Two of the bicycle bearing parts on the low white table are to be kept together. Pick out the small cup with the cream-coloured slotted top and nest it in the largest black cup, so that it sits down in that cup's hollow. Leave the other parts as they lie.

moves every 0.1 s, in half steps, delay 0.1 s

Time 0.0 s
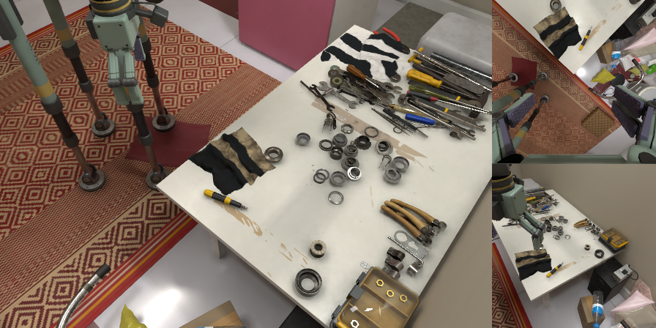C552 R447622395504600497504496400120e508589456

hold
R507502498500502500500
R516506492498508499493
R535514485497514498500
R556524475495520496489
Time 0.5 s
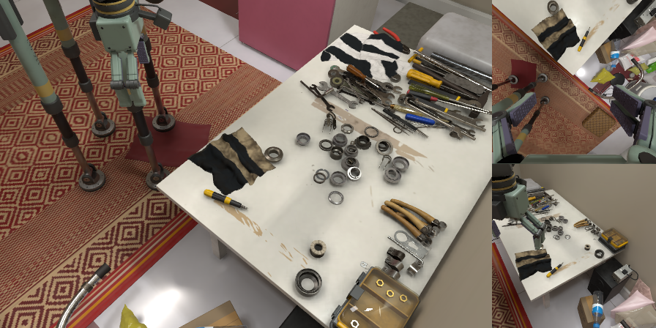C552 R451624394504600495499495400113e509590457

R576532466494524495500
R585536461495526493489
R593540457495528493500
R593544457495526493489e523516526
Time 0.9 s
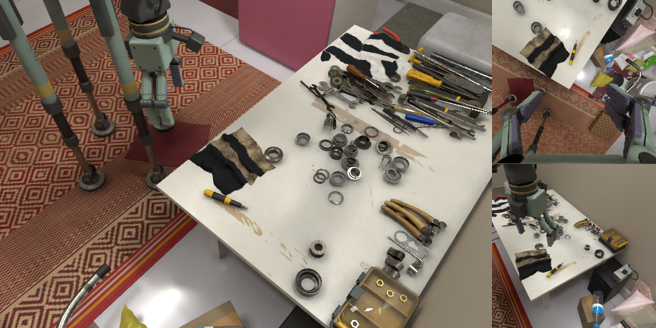C552 R468631386507599491480493402099e515597461

R593544457495526493500e520512526
R595544455495526493489
R591546457495526493500
R591548457495526491489
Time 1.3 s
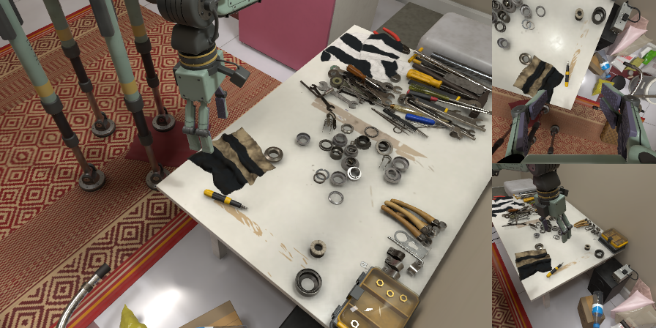C552 R488641377509599487461491408085e519602465

R589550456495526491500
R590554454495526491489
R587556455495526491500
R585556455495524491489
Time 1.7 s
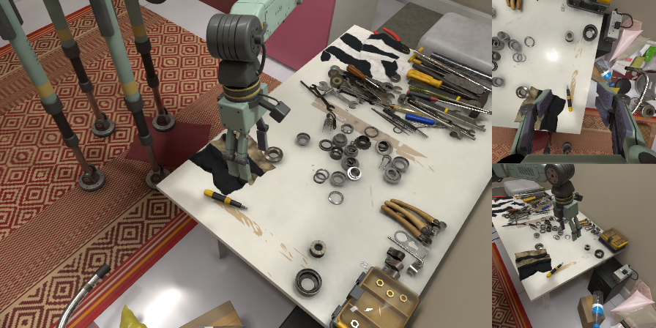C552 R506652368512598482444492418071e521608465

R583562454495526491500
R579564456495526491493
R576570456496526489500
R572576455496526489500
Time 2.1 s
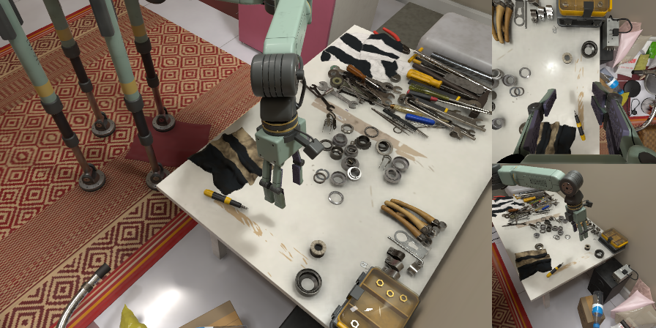C552 R522663359514597478431493428061e521614463

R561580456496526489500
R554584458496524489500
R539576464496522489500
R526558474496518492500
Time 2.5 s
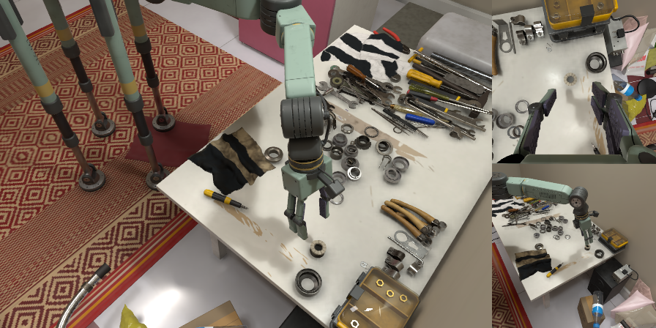C552 R535682350517595473418499443061e519625457

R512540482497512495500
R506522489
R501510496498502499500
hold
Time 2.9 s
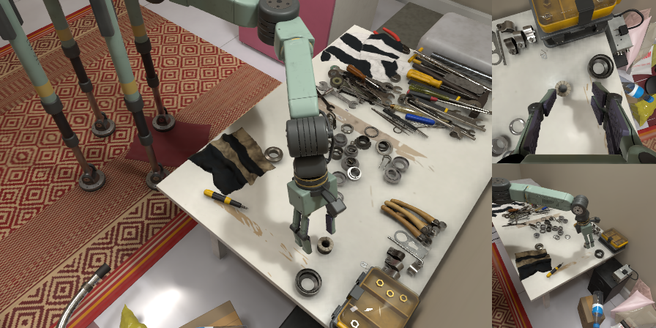C552 R537688348517594471414500448061e518628456

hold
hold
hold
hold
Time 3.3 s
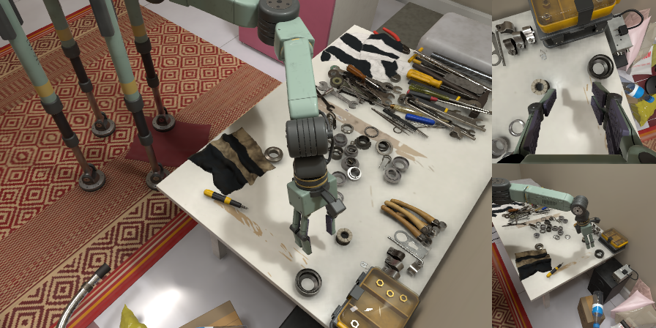C552 R537688348517594471414500448061e518628456

R512496504500498500500
R527494511500496500500
R550492524500492500500
R566494532500488500500
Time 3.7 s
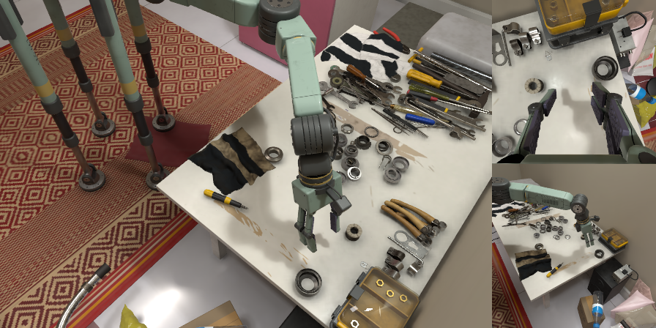C552 R542687350518594472416500446061e519628457

R565500531500488500500
R554506525500490500500
R535508517
R518504509
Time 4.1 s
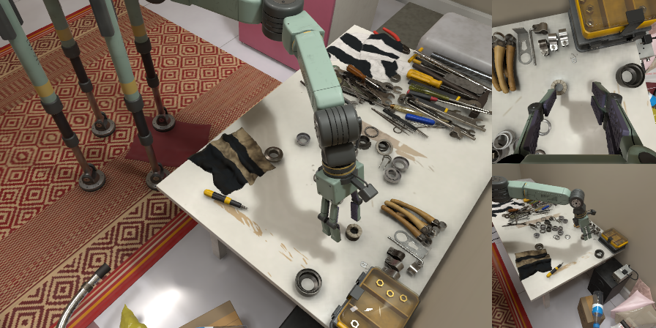C552 R554688356520594473420500440061e521628461

R506502502500498497500
hold
R500500500500500500500
hold
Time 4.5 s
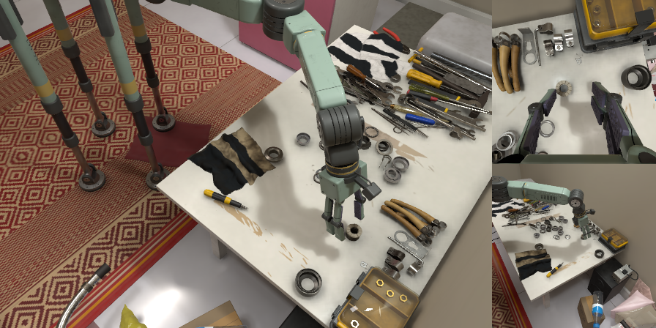C552 R554688356521594473420500440061e521628461

hold
hold
R506504502500500500497
R513508506500498500495
R519514508
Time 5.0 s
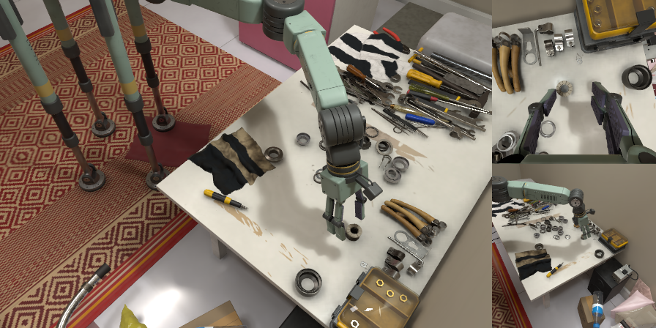C552 R556689357520594473420500439056e521629461

R521520506500498500500
R520528503500498500500
R518530499500498500495
R512526497500498500500
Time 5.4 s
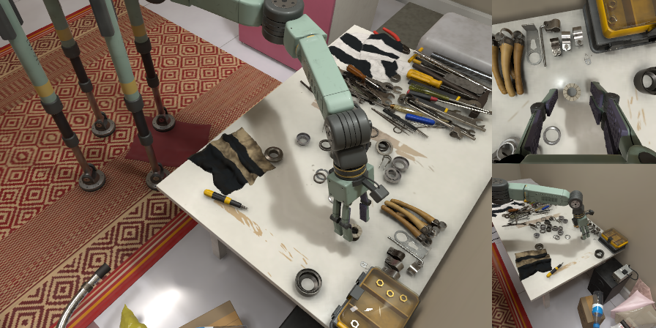C552 R560694358521594473421500438052e520631460

R507520495498498499496
R502512497
R501506498500500500477
hold
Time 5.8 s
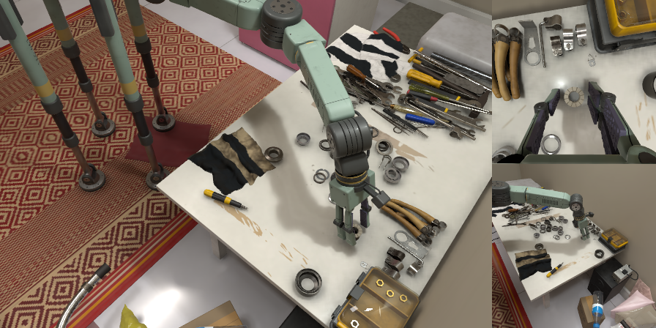C552 R561697357521594473422500438045e520633459

R500502497
hold
R500500500
hold
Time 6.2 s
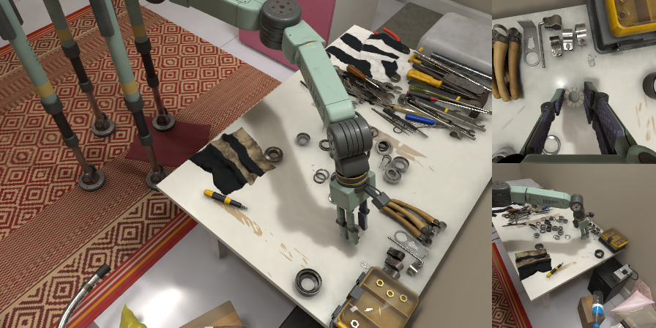C552 R561697357521594473422500438034e519633459

hold
R498488499
R495474496
R481452482
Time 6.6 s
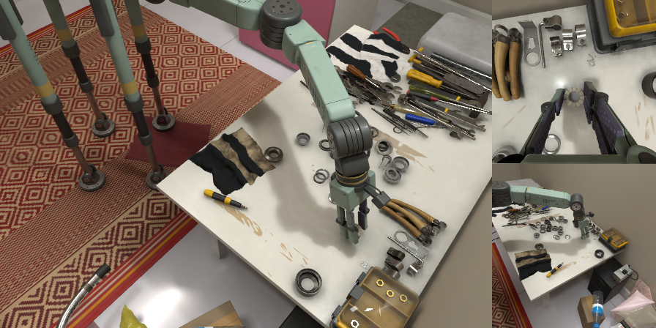C552 R561694357521594473422500438033e520632459

R463442466500502500500
R448446450501506498500
R436458439500508500500
R430474434502510501500
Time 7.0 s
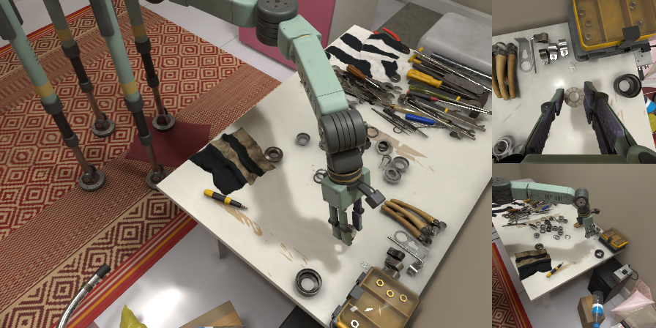C552 R551684347520594473420500440033e515626451

R428486433502512501500
R428498433500516500500
R432506435500518500500
R444514448500516500500
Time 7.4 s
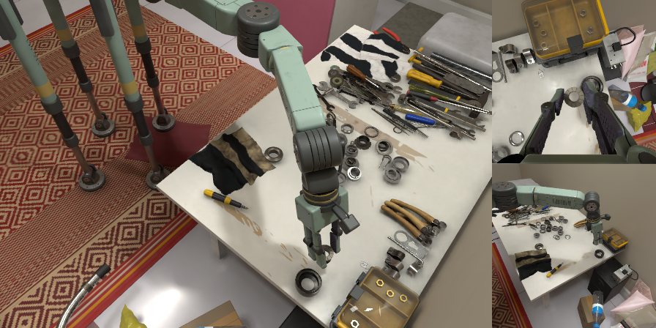C552 R538682335517594472415500448033e506626441

R460518463498512499500
R481516479498508499500
R490512490
R500506497500502500500
